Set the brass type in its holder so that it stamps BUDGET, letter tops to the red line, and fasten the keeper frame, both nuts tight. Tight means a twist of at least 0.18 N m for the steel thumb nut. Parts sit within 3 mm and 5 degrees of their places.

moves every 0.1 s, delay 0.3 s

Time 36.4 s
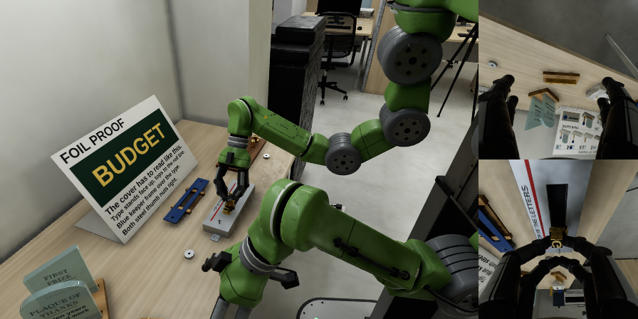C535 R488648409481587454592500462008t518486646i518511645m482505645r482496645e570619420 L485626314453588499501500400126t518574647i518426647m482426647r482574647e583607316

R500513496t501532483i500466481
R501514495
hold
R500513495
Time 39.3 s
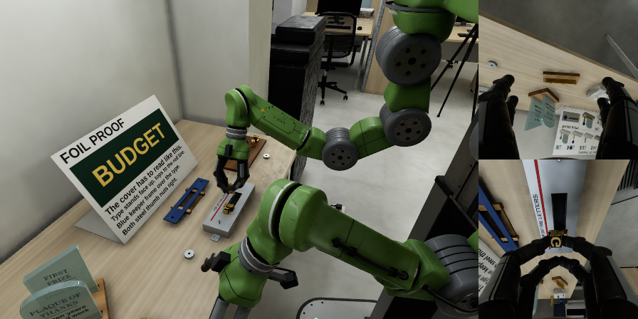C535 R489644414486593466592499461009t518485647i518510644m482505645r482496645e568614420 L485626314453588499501500400126t518574647i518426647m482426647r482574647e583607316

R502509514511500496500
R501508507506500499500
R501509502
R502507500
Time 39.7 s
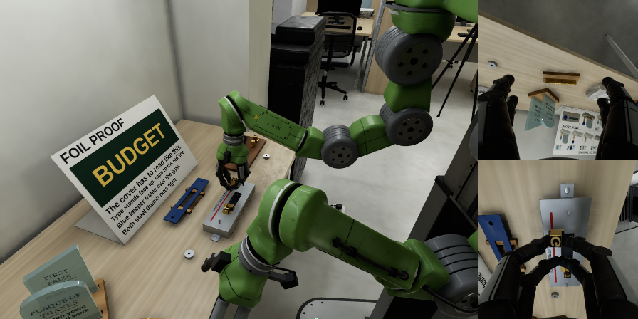C535 R491650425495599491592501461009t519485647i518510644m482505645r482496645e566611419 L485626314453588499501500400126t518574647i518426647m482426647r482574647e583607316

R501504500
R501502500t499529485i501462474
hold
hold
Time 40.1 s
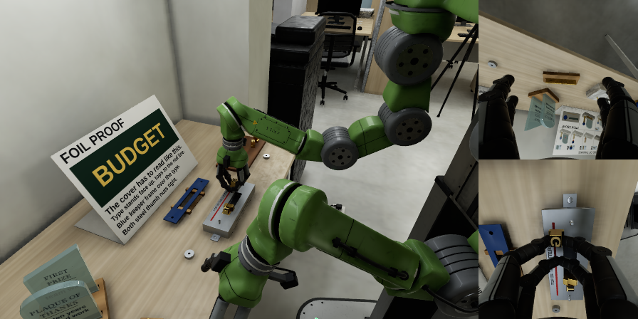C535 R491654428497600499592502461009t519485647i518510644m482505645r482496645e566613418 L485626314453588499501500400126t518574647i518426647m482426647r482574647e583607316

Rt500516493i501479489m500480489r500520488
Rt501500500i500499500m500499500r500501500
Rt501499500i500501500m500501500r500499500
Rt500499500i500501500m500501500r500499500
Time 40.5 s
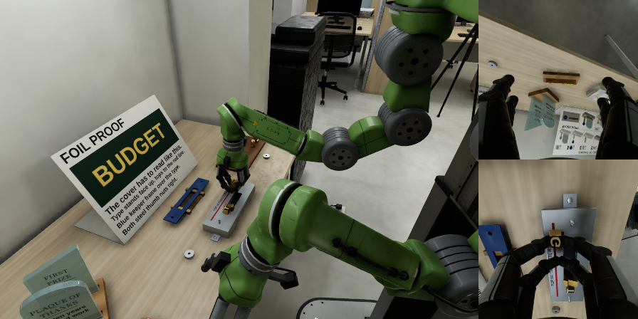C535 R491654428497600499592503461009t518485647i518510644m482505645r482496645e566613418 L485626314453588499501500400126t518574647i518426647m482426647r482574647e583607316

Rt500499499i500502500m500501499r500499499
Rt500498499i500502500m500502499r500498499
R501500500t500492499i500510501m500512500r500488500
Rt500487499i500516501m500518501r500480501
Rt500490500m500518501r500481501
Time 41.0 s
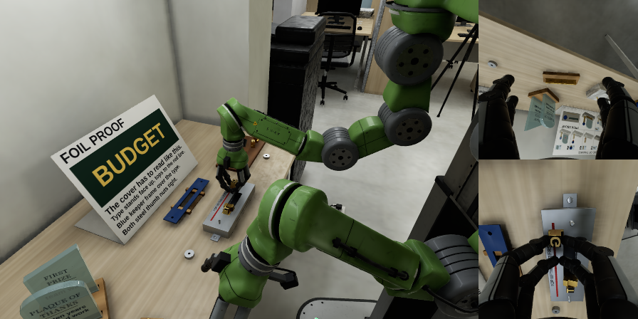C535 R491654428497600499592503461014t518482648i518512645m482508646r482494646e566613418 L485626314453588499501500400126t518574647i518426647m482426647r482574647e583607316

Rt500497501i500508501
Rt500501500r500494500
hold
hold
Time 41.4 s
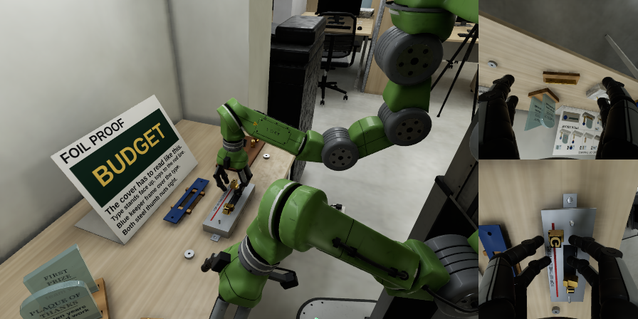C535 R491655428497600499592502461035t519472646i518523646m482521646r482480646e566613418 L485626314453588499501500400126t518574647i518426647m482426647r482574647e583607316

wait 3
R501496500
R501491500
R501486500
R501483500
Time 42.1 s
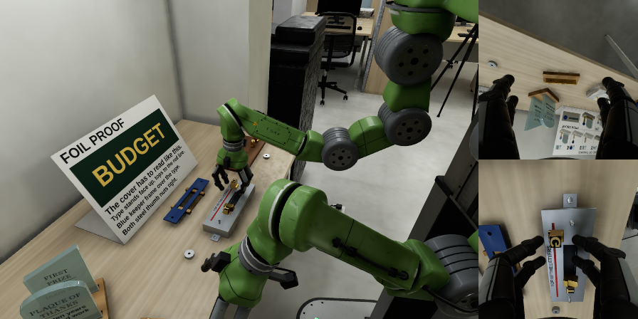C535 R491655428497600499592503461041t519471646i518529647m482529646r482471647e566613418 L485626314453588499501500400126t518574647i518426647m482426647r482574647e583607316

R500485495498500500500
R499491487493500501500
R497497479488500502500
R496500471483500503500
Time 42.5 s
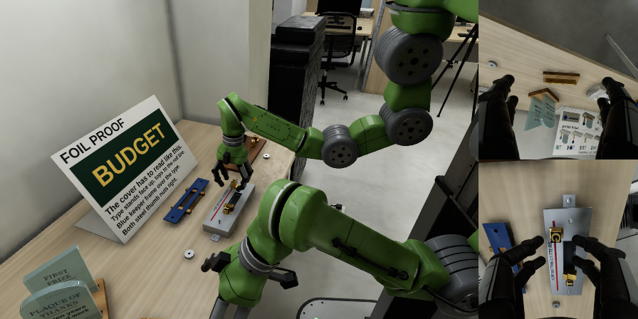C535 R491651428497600499592503461041t519471646i518529647m482529646r482471647e566611418 L485626314453588499501500400126t518574647i518426647m482426647r482574647e583607316

R495501466480500504500
R495501464479500504500
R496500469482500504500
R498500478487500503500
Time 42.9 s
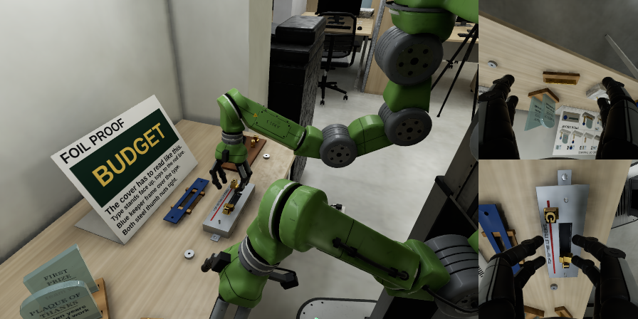C535 R489648420494598483592499461041t519471646i518529647m482529646r482471647e565611419 L485626314453588499501500400126t518574647i518426647m482426647r482574647e583607316

R500500488492501502500
R500500496
R501500499499500500500
hold
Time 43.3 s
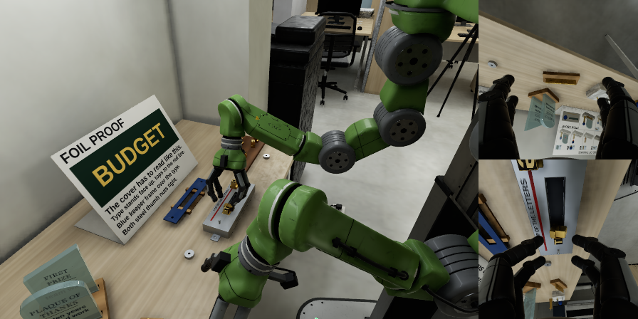C535 R487648406490591460592494462041t519471646i518529647m482529646r482471647e566616419 L485626314453588499501500400126t518574647i518426647m482426647r482574647e583607316

hold
R500505501496500502500
R501510502493500503500
R501512502495500502500
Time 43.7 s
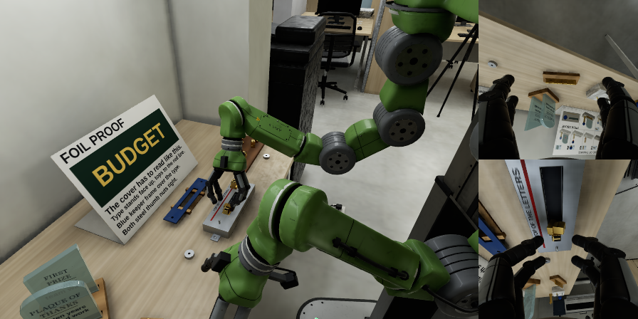C535 R487648405489590457592493461041t519471646i518529647m482529646r482471647e566617419 L485626314453588499501500400126t518574647i518426647m482426647r482574647e583607316

R501511501
R501508500
R502505500
R501502500
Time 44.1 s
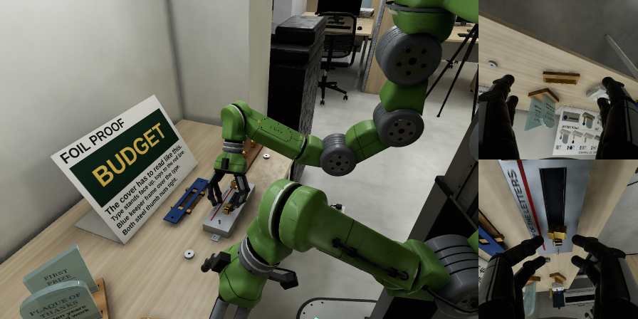C535 R487652405487586452592493462041t519471646i518529647m482529646r482471647e567619420 L485626314453588499501500400126t518574647i518426647m482426647r482574647e583607316

hold
hold
Rt500502501i500497500m500498500r500503500
Rt500504500i500495500m500495500r500505500
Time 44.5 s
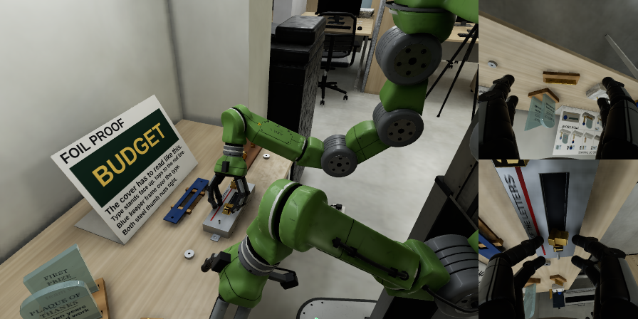C535 R487654406486586451592493462041t518471646i518529647m482529646r482471647e568620420 L485626314453588499501500400126t518574647i518426647m482426647r482574647e583607316

Rt500504500i500495500r500505500
Rt500505500i500495500m500496500r500505500
R502501499t500504500i500495500m500496500r500505500
Rt500504500i500495500m500496500r500505500
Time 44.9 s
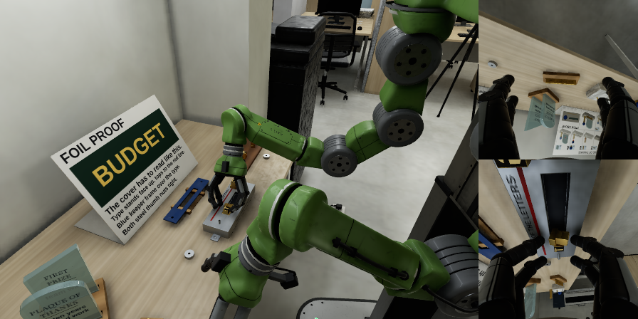C535 R487654406486586452592493462036t518473646i518525647m482526646r482474647e568620420 L485626314453588499501500400126t518574647i518426647m482426647r482574647e583607316

Rt500505500i500495500m500496500r500505500
Rt501502500i500499500m500496500r500505500
Rt501499500m500496500r500505500
Rm500496500r500505500
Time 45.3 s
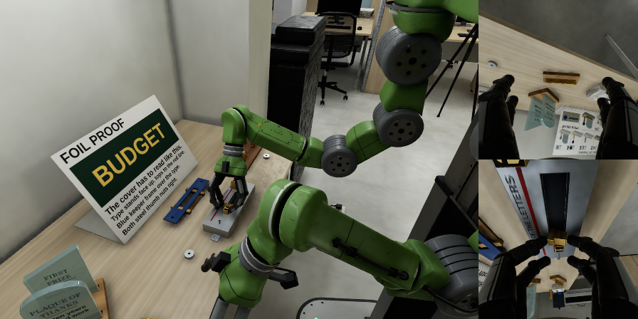C535 R487654406486586452592493462027t518477646i518521647m482522646r482479647e568620420 L485626314453588499501500400126t518574647i518426647m482426647r482574647e583607316

Rm500496500r500505500
Rm500496500r500505500
Rm500496500r500505500
Rm500496500r500505500
